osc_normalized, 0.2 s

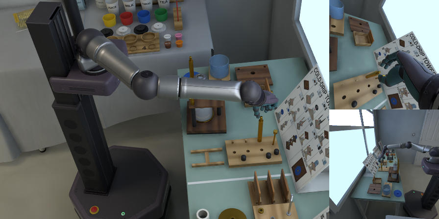R 722 -65 193, 0 0 -100, 49 87 0, 27, tips 15 26 124, 24 67 125, 6 68 125, -10 40 66, -21 40 59. Base. Camera 726 -1293 1490, -21 66 -72, 97 20 -10

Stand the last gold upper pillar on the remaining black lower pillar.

[0.007, 0.000, -0.138, 0.000, 0.000, 0.000, 0.45, 0.000, 0.000, 0.000, 0.000, 0.000, 0.000, 0.000, 0.000, 0.000, 0.000, 0.000, 0.000, 0.000, 0.000, 0.000, 0.000, 0.000, 0.000]
